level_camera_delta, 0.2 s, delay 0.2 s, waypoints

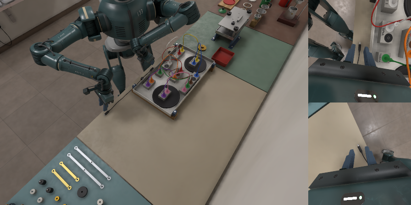R -275 846 489, -24 95 -19, -62 0 78, 32. L -27 846 812, 32 89 32, 71 0 -71, 26. Base. Camera 924, 0 86 52, 100 0 0

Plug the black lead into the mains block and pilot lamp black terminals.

R499500499500500499500 L500530495519517478500 B500500500
